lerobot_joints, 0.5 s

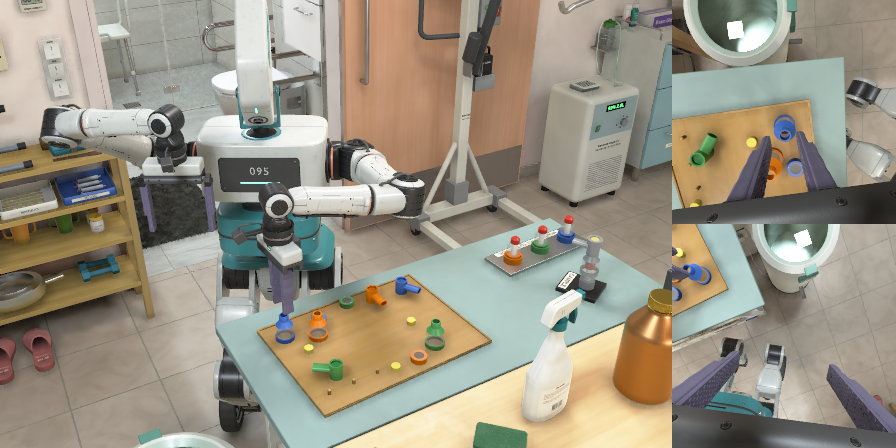R joints 134 44 -96 116 -51 98 -107, 321 -160 226, 0 0 -100, 1 -100 0, 128. L joints 98 25 -83 93 -82 100 13, 458 85 107, 0 0 -100, -83 -55 0, 37. Torso joints 243. Base. Camera 1713 281 1030, -87 -5 -50, -5 100 -2
{"right_j1.pos": 134.0, "right_j2.pos": 43.6, "right_j3.pos": -96.2, "right_j4.pos": 116.4, "right_j5.pos": -50.7, "right_j6.pos": 97.5, "right_j7.pos": -106.8, "right_grip.pos": 100, "left_j1.pos": 98.0, "left_j2.pos": 24.9, "left_j3.pos": -82.9, "left_j4.pos": 93.2, "left_j5.pos": -81.9, "left_j6.pos": 100.1, "left_j7.pos": 12.9, "left_grip.pos": 29, "t1.pos": 243.5, "forward.pos": 0.0, "left.pos": 0.0, "turn_left.pos": 0.0}

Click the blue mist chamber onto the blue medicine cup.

{"right_j1.pos": 134.0, "right_j2.pos": 43.6, "right_j3.pos": -96.2, "right_j4.pos": 116.4, "right_j5.pos": -50.7, "right_j6.pos": 97.5, "right_j7.pos": -106.8, "right_grip.pos": 100, "left_j1.pos": 94.7, "left_j2.pos": 25.5, "left_j3.pos": -84.8, "left_j4.pos": 94.9, "left_j5.pos": -85.0, "left_j6.pos": 96.9, "left_j7.pos": 13.3, "left_grip.pos": 29, "t1.pos": 243.5, "forward.pos": 0.0, "left.pos": 0.0, "turn_left.pos": 0.0}
